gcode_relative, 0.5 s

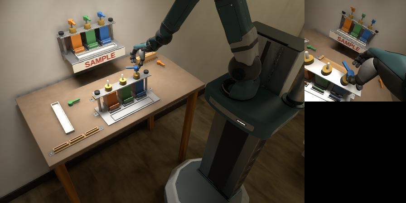R 215 -487 1053, 27 -9 -96, -7 -100 7, 40, tips 15 19 124, 21 74 125, 4 75 125. Base. Camera 778 362 1720, -46 -58 -67, -79 61 2

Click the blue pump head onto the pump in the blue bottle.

G91 G1 X2.3 Y-5.4 Z2.6 A0.5 B2.4 C2.7 S29.5
M100 (thumb) -0.1 6.6 0.0
M100 (index) 0.0 -4.1 0.0
M100 (middle) 0.0 -6.6 -0.1
